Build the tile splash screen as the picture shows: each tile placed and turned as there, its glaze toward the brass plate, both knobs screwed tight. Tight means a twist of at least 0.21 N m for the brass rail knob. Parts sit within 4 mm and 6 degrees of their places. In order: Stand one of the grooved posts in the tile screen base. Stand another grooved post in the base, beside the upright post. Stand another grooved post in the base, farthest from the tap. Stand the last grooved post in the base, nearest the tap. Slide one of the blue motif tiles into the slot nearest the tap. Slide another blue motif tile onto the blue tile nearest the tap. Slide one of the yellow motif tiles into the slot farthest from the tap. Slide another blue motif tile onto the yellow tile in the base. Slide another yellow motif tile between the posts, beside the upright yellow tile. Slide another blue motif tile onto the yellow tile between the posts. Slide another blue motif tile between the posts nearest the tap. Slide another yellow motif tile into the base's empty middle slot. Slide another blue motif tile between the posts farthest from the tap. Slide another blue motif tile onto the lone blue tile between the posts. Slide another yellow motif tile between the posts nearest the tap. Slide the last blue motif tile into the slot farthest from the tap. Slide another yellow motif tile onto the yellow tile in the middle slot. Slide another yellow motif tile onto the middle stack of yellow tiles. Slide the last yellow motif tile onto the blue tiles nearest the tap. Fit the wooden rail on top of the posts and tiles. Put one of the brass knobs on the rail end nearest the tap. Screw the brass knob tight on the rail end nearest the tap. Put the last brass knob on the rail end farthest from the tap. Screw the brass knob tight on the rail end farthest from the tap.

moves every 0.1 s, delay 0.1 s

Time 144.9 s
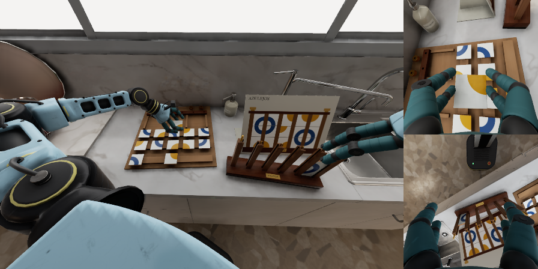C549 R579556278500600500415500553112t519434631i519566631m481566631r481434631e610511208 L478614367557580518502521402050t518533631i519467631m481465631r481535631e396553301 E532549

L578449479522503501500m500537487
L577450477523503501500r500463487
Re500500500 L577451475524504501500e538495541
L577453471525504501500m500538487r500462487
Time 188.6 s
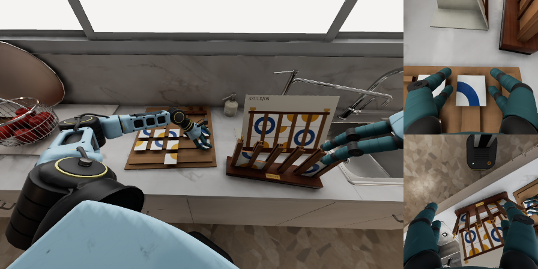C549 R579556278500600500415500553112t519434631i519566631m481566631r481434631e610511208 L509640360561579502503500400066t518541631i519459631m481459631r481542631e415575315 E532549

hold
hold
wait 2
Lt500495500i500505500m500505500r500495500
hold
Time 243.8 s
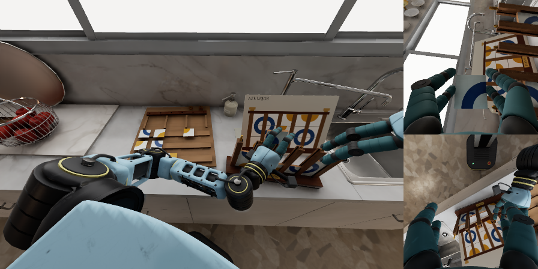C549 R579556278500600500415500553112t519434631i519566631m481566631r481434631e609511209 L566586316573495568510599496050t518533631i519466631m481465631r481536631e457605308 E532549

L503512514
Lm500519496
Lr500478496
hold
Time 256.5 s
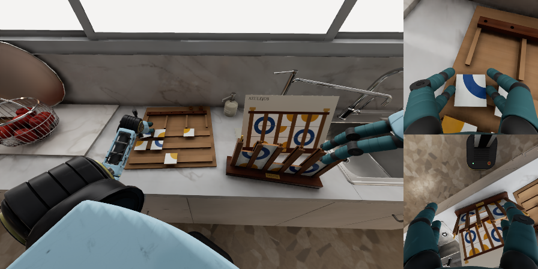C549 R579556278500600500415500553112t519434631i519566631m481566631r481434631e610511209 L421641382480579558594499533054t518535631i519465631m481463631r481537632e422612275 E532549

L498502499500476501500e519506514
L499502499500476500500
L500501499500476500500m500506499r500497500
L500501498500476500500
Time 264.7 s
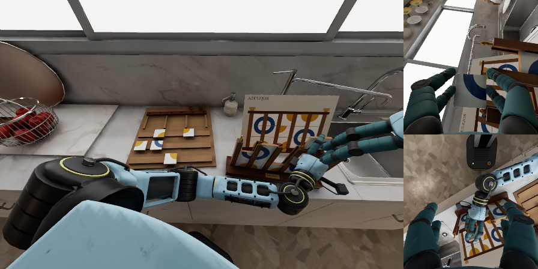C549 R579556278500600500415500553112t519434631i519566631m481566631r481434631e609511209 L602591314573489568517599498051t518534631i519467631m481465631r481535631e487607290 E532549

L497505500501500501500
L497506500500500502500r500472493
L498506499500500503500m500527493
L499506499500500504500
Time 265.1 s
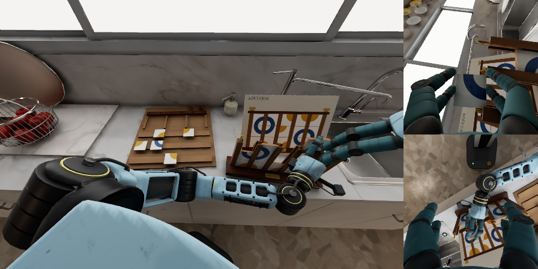C549 R579556278500600500415500553112t519434631i519566631m481566631r481434631e609511209 L601593314573490568515599499051t518534631i519467631m481465631r481535631e486607290 E532549

L500506499501500505500
L501506499501500505500r500471492
L500507499501500505500m500528493
L500507499501500504500
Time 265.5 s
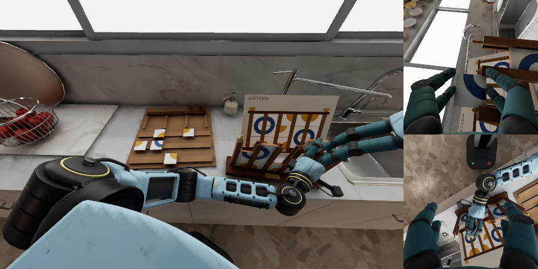C549 R579556278500600500415500553112t519434631i519566631m481566631r481434631e609511209 L602595314573493568510599499051t518534631i519467631m481465631r481535631e486607290 E532549

L499507499501500503500
L499506500500500503500r500470492
L499504500500500502500m500529492
hold
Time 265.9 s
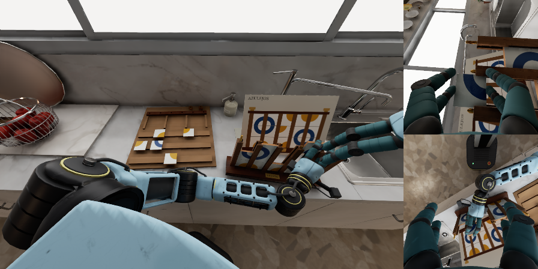C549 R579556278500600500415500553112t519434631i519566631m481566631r481434631e609511209 L602598313574495568506600500051t518534631i519467631m481465631r481535631e486607290 E532549

hold
Lr500469492
hold
Lt500503500i500497500m500527493r500471492
L498501499t500508500i500492500m500522495r500477495
L498505499m500520496r500478495
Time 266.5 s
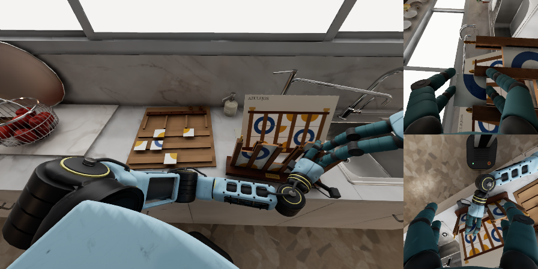C549 R579556278500600500415500553112t519434631i519566631m481566631r481434631e609511209 L602598314574496568506600500053t518535631i519465631m481465631r481535631e486607290 E532549

L498513499m500519496r500479496
L498520500m500518496r500480496
L499526500m500517497r500481496
L498530500m500516497r500483497
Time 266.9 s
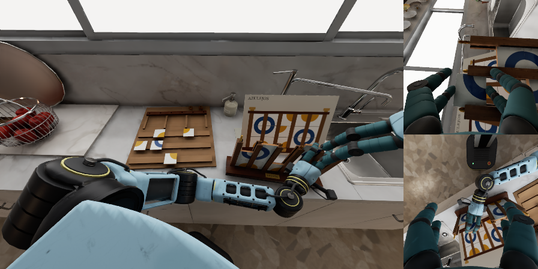C549 R579556278500600500415500553112t519434631i519566631m481566631r481434631e609511209 L602603313574496568506600500066t518541631i519459631m481464631r481535631e486608289 E532549

L498531499m500515497r500484497e501500498
L498530499m500514498r500485497
L499526500m500513498r500486498
L499520500m500512498r500487498
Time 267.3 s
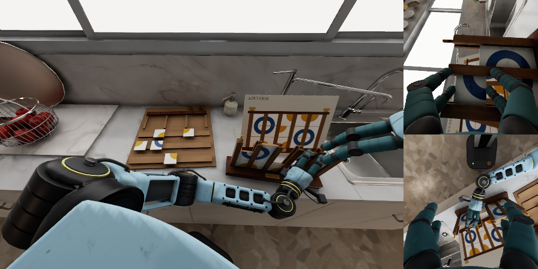C549 R579556278500600500415500553112t519434631i519566631m481566631r481434631e609511209 L602611313573495568506600500066t518541631i519459631m481464631r481535631e486608288 E532549

L498512498m500511499r500488498
L498506495m500510499r500490498
L497503492m500509499r500491499
L497503491m500508499r500492499
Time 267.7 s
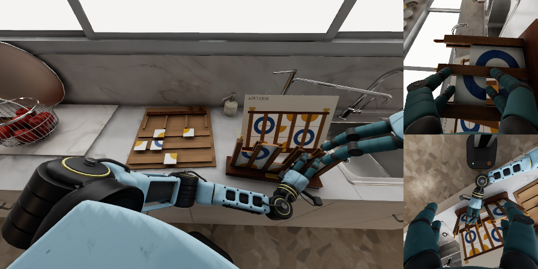C549 R579556278500600500415500553112t519434631i519566631m481566631r481434631e609511209 L602617313574496568506600500066t518541631i519459631m481464631r481536631e486608287 E532549

L497503490m500507499r500493499
L496504488m500506500r500494499
L496502483m500505500r500495500
L495498480m500497500r500503500
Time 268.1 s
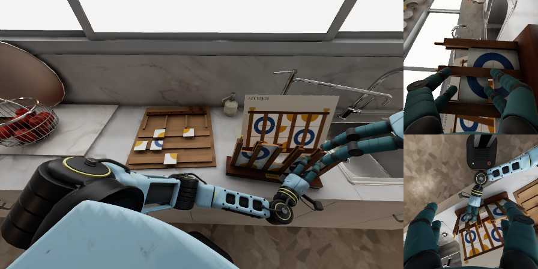C549 R579556278500600500415500553112t519434631i519566631m481566631r481434631e609511208 L601618310574496568506600500066t518541631i519459631m481468631r481532630e486609286 E532549

L496496482m500491500r500509501
Lm500491500r500510500
Lr500507500
hold
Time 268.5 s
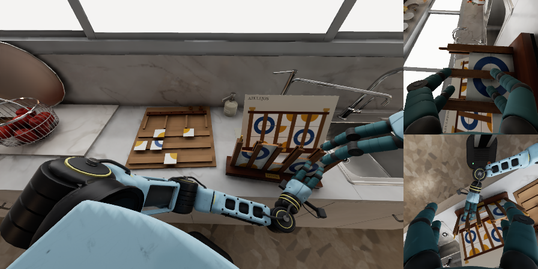C549 R579556278500600500415500553112t519434631i519566631m481566631r481434631e609511209 L601618305574496568506600500066t518541631i519459631m481461631r481539631e486610284 E532549

Lm500498500
hold
L495499499
L484500499498498499500
L470502499497495498500
L454503498495492497500
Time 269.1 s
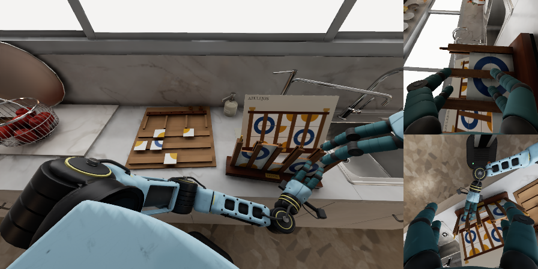C549 R579556278500600500415500553112t519434631i519566631m481566631r481434631e609511209 L600618305573496568506600500066t518541631i519459631m481459631r481541631e485610284 E532549

L441504497495490497500e460516499
L428505498493487496500e451517498
L420506501492485495500
L415507505490483494500
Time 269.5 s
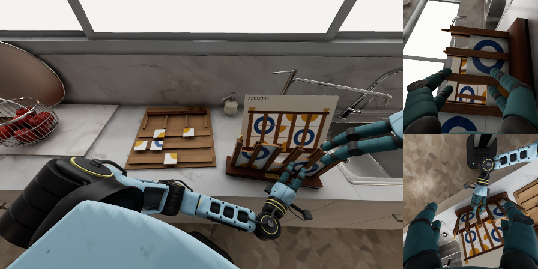C549 R579556278500600500415500553112t519434631i519566631m481566631r481434631e609511209 L584619304567499574509599494066t518541631i519459631m481459631r481541631e473615284 E532549

L412507510490480492500
L412506515489478491500
L413505520488477489500e448500493
L415504526487476488500e451497495
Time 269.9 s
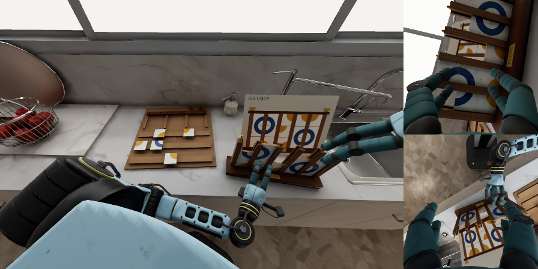C549 R579556278500600500415500553112t519434631i519566631m481566631r481434631e609511209 L560621306555503584516598486066t518541631i519459631m481459631r481541631e454619281 E532549

L416504531486475486500e454494497
L418503536486473485500e457492498
L420502540486473483500
L422501544486472482500
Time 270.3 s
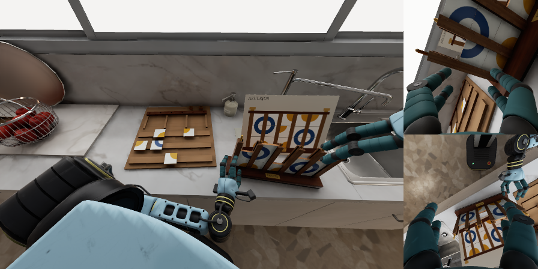C549 R579556278500600500415500553112t519434631i519566631m481566631r481434631e609511209 L531623316531513594535591476066t518541631i519459631m481459631r481541631e439617280 E532549

L424501547485472481500
L425500549485472480500e464483504
L426499551484473478500e465480506
L426498552484473477500e464477507
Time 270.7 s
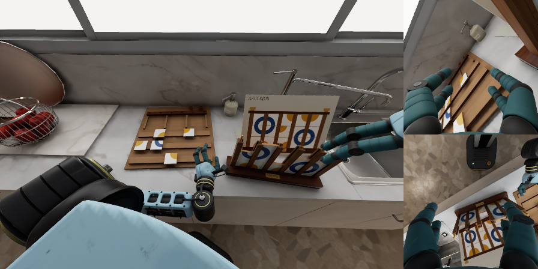C549 R579556278500600500415500553112t519434631i519566631m481566631r481434631e610511209 L506624331507525596559577475066t518541631i519459631m481459631r481541631e426613281 E532549

L426497552484474476500e464475506
L426497551484475476500e463472504
L424497549484476476500e462469499
L422496545484478475500e462466492
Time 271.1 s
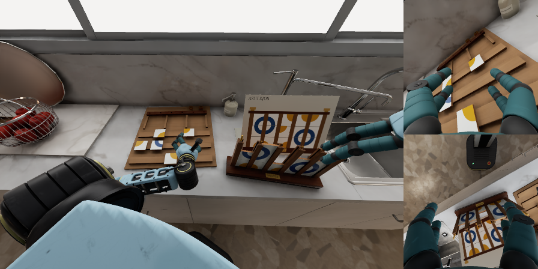C549 R579556278500600500415500553112t519434631i519566631m481566631r481434631e610511209 L483624348490543590581555482066t518541631i519459631m481459631r481541631e414605283 E532549

L419496540484480475500
L417497532484483476500
L415499523485486477500
L415501512486489479500
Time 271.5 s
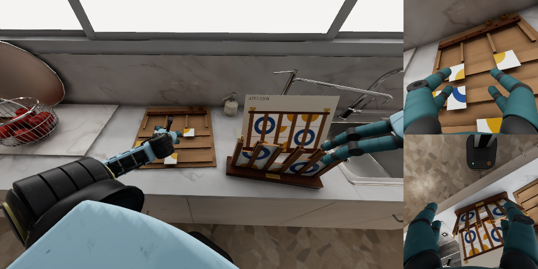C549 R579556278500600500415500553112t519434631i519566631m481566631r481434631e610511208 L459625361486562577595529493066t518541631i519459631m481459631r481541631e402594278 E532549

L418503502489492482500e488487451
L427505494492494486500
L440508489494496489500e500497461
L457511489495497492500e507506470
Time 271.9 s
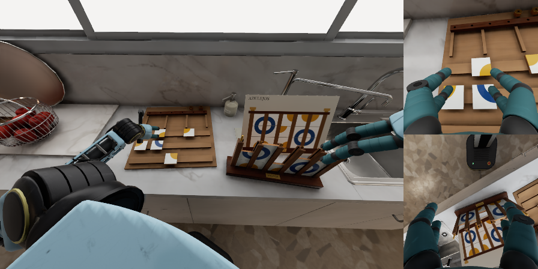C549 R579556278500600500415500553112t519434631i519566631m481566631r481434631e610511209 L434626364494575566600508500066t518541631i519459631m481459631r481541631e397590262 E532549

L472512490496497495500e508507480
L486508494498498497500
L493504496
hold
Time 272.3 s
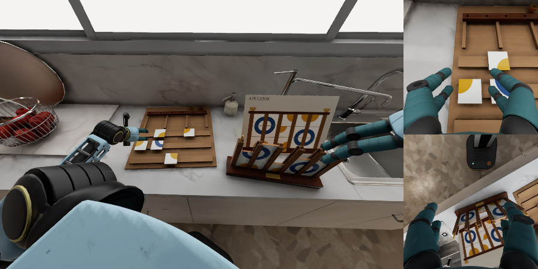C549 R579556278500600500415500553112t519434631i519566631m481566631r481434631e610511209 L423630361498578562600500503066t518541631i519459631m481459631r481541631e399591255 E532549

hold
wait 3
L501499499
L502499498
hold
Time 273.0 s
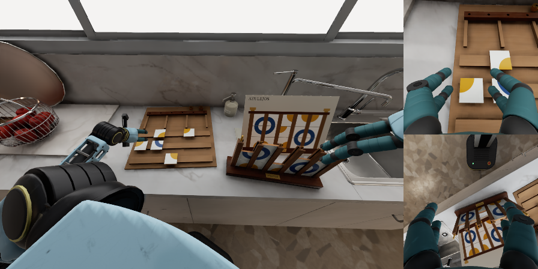C549 R579556278500600500415500553112t519434631i519566631m481566631r481434631e610511209 L422631361498579562600500503066t518541631i519459631m481459631r481541631e399592254 E532549

hold
L501499498
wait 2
L500501499
L500508498
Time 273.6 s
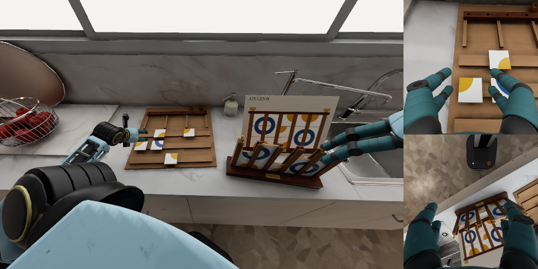C549 R579556278500600500415500553112t519434631i519566631m481566631r481434631e610511209 L423631361498579562600500503066t518541631i519459631m481459631r481541631e399592254 E532549

L500516498
L500523498
L500526498
L500524498
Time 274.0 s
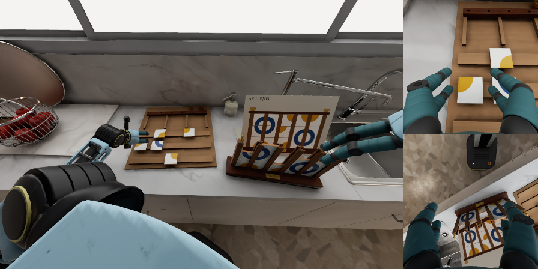C549 R579556278500600500415500553112t519434631i519566631m481566631r481434631e610511209 L423635361498579562600500503066t518541631i519459631m481459631r481541631e400593254 E532549

L500519498e502503501
L501512499
hold
hold
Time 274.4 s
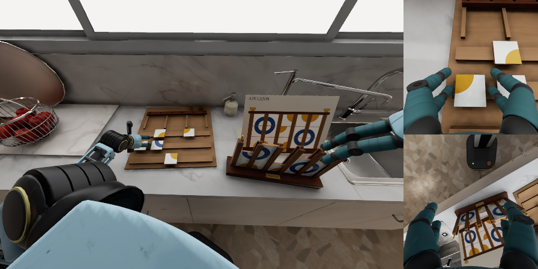C549 R579556278500600500415500553112t519434631i519566631m481566631r481434631e610511209 L423641360498579562600500503066t518541631i519459631m481459631r481541631e401594253 E532549

hold
L500502499499500501500r500501501
hold
Lr500502501
hold
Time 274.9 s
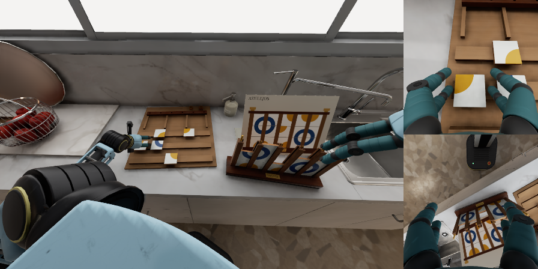C549 R579556278500600500415500553112t519434631i519566631m481566631r481434631e610511209 L423641361499579562600499503066t518541631i519459631m481459631r481540631e401594254 E532549

Lt500495500i500505500m500505500r500495500
hold
Lt500495500i500505500m500505500
Lt500496500i500507500m500507500r500492500
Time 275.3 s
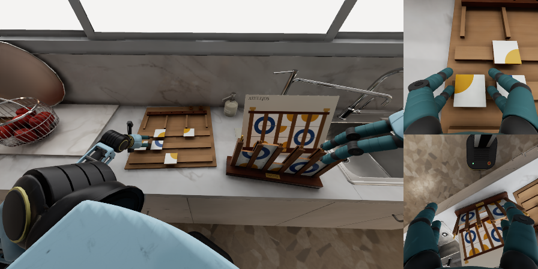C549 R579556278500600500415500553112t519434631i519566631m481566631r481434631e610511209 L423641361499579562600499503059t518537631i519462631m481462631r481539631e401594254 E532549

Lt500488498i500518497m500519497r500479497
Lt500482496i500528493m500529493r500468493
Lt500503500i500496500m500501500r500497500
Li500487502r500500501
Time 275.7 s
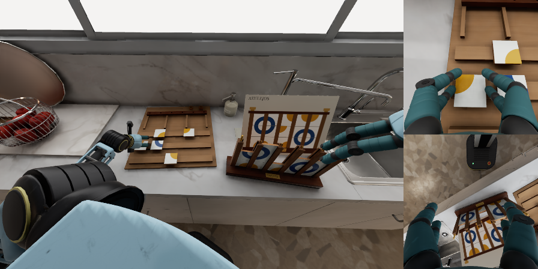C549 R579556278500600500415500553112t519434631i519566631m481566631r481434631e610511209 L423641361499579562600499503025t518523629i519482628m481464631r481535630e401594254 E532549

hold
Lr500500501
L499502499500498501500m500503500
L499502499500495501500m500504500
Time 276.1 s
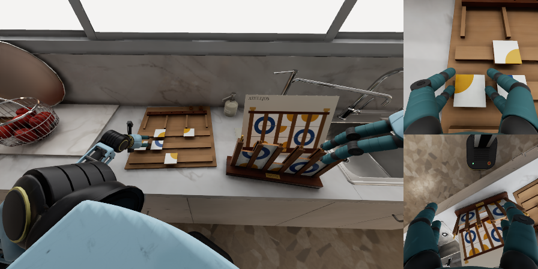C549 R579556278500600500415500553112t519434631i519566631m481566631r481434631e610511209 L423641361498579562600500503054t518536631i519465631m481462631r481535631e401594254 E532549

L499502499500489500500r500500501
L499502499500483500500m500505500r500500501
L499502500500478500500
L499501500500477501500e518520509
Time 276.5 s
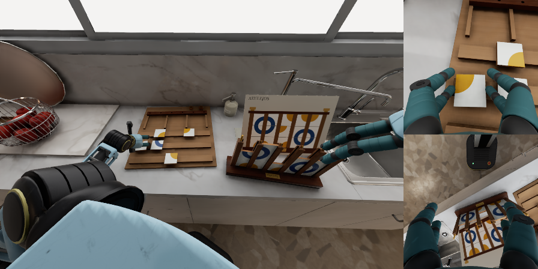C549 R579556278500600500415500553112t519434631i519566631m481566631r481434631e610511209 L422641361492579561599499515055t518536631i519465631m481463631r481536631e403597254 E532549

L499502500500477501500
L498502500500478501500m500504500
L498502500500478501500m500505500r500498501
L498502500500478501500e517516515
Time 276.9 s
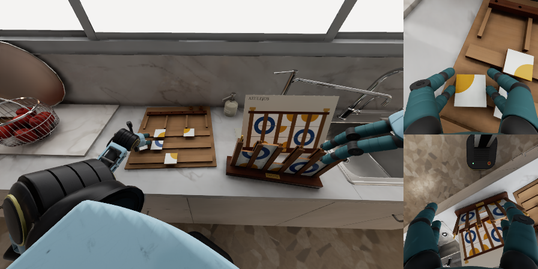C549 R579556278500600500415500553112t519434631i519566631m481566631r481434631e610511209 L422641360477579557593499538055t518536631i519465631m481463631r481537631e409603257 E532549

L499503500500477501500
L499503499500477501500m500507499r500497500
L500501498500477500500r500497500
L500501498500478500500e527518515
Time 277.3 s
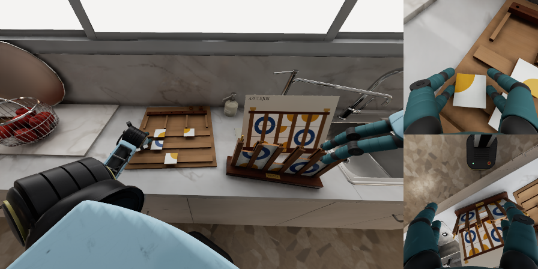C549 R579556278500600500415500553112t519434631i519566631m481566631r481434631e610511209 L421642360464579550581500558055t518536631i519465631m481463631r481537632e414608261 E532549

L499501498500478500500m500507499r500496499e534520515
L499502498500478500500e539521514
L499502498500480500500r500495499e539518514
L500502498500482500500
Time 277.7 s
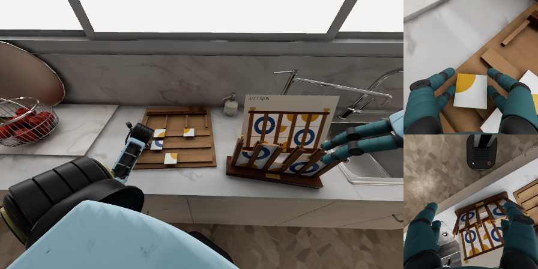C549 R579556278500600500415500553112t519434631i519566631m481566631r481434631e610511209 L420642360454579540565500576055t518536631i519465631m481465631r481538631e423614265 E532549

L500501498500487500500r500494499e525509510
Lm500505500
Lr500493499
Lr500493500
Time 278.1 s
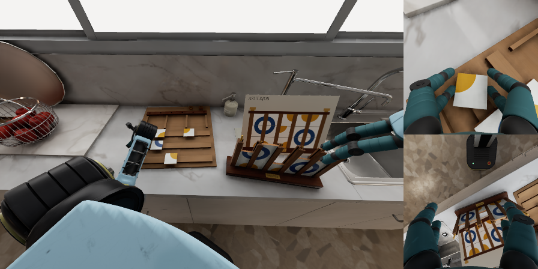C549 R579556278500600500415500553112t519434631i519566631m481566631r481434631e610511209 L420642359449579534554500584055t518536631i519465631m481465631r481537631e432617268 E532549

Lr500493500
hold
L500499499t500499500i500501500m500504500r500496500
L500495499t500494499i500509499m500510499r500490499
L499489499t500486498i500521496m500521496r500479497e507502503
L499481499t500481495i500530491m500532491r500468492e514504505
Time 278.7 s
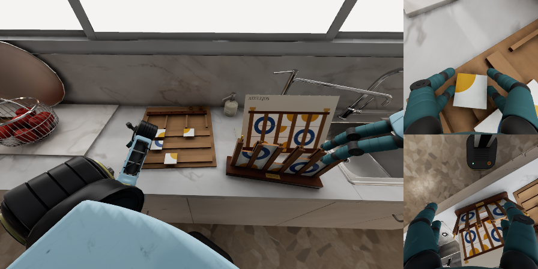C549 R579556278500600500415500553112t519434631i519566631m481566631r481434631e610511209 L420642359448579533554500584052t518534631i519466631m481465631r481537631e433617268 E532549

L499477499t500504501i500494501m500501500r500497500e518505507
L500481499m500501500r500497500e515503507
Lr500496500
L500495499m500503500r500495500
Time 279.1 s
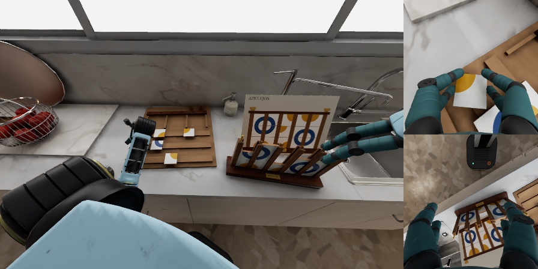C549 R579556278500600500415500553112t519434631i519566631m481566631r481434631e610511209 L420636359449579533554500584037t518529630i519476630m481464631r481537631e437618269 E532549

Lm500504500r500494500
Lm500505500
Lm500506499r500493499
L501498499500500501500m500507499
L509492499501502503500r500493499
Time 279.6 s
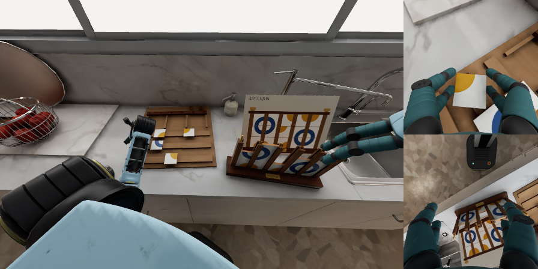C549 R579556278500600500415500553112t519434631i519566631m481566631r481434631e610511208 L420635359448579533554500584050t518534631i519467631m481463631r481536631e438619270 E532549

L519483499503505505500m500508499r500493499e514503500
L531470500505508508500r500492499e519504501
L542459500506510510500m500509499e528505503
L552448500508513514500r500491499e528504506
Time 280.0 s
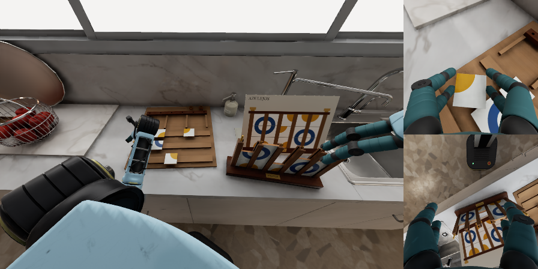C549 R579556278500600500415500553112t519434631i519566631m481566631r481434631e610511208 L425631359446576537557500582051t518534631i519467631m481464631r481536631e441619269 E532549

L559441498509515516500m500510499e529503507
L565438494510517519500r500490499e516501509
L568438489512519521500m500511499e506499512
L571443483513521523500e497498512
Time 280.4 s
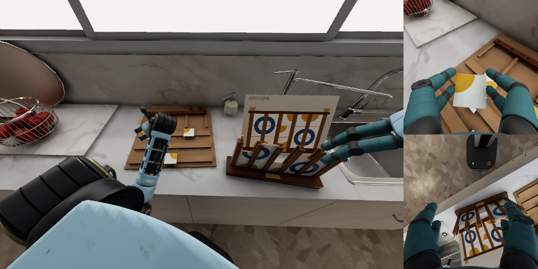C549 R579556278500600500415500553112t519434631i519566631m481566631r481434631e609511209 L442613359442563552569504572051t518534631i519467631m481464631r481536631e449620271 E532549

L573448477513524525500m500512499r500489499e494498511
L575455470513525527500e493498510
L577462464514527529500m500512499r500488499e494498508
L577471459514528530500m500513498e494498506
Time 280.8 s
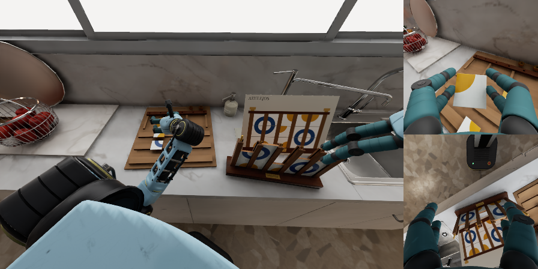C549 R579556278500600500415500553112t519434631i519566631m481566631r481434631e609511208 L465596354444539573582515555051t518534631i519467631m481464631r481536631e448620275 E532549

L578478455514529531500r500487498e496499505
L577485451514529531500m500513498e498499504
L577491449514529531500m500513498r500486498e501499503
L577497449513529531500m500514498e505500502
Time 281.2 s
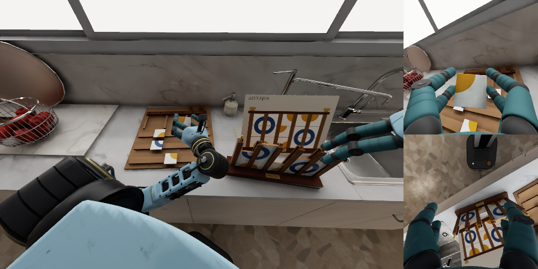C549 R579556278500600500415500553112t519434631i519566631m481566631r481434631e609511209 L490587341461510592587536533051t518534631i519467631m481465631r481536631e447619277 E532549

L578501449513529531500r500485498e509500501
L579504450512528530500r500485497e513501501
L579506451512528529500m500515498r500484497e517501501
L581508454511527528500e522500502
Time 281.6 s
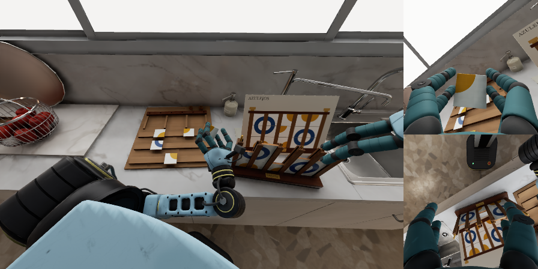C549 R579556278500600500415500553112t519434631i519566631m481566631r481434631e609511209 L512585327487491599580558516051t518534631i519467631m481465631r481536631e449620277 E532549

L582509457510527527500r500483497e526500502
L584509462509527526500e531498503
L586507467508526525500m500516497e534497504
L588505473508525523500r500482497e539494506
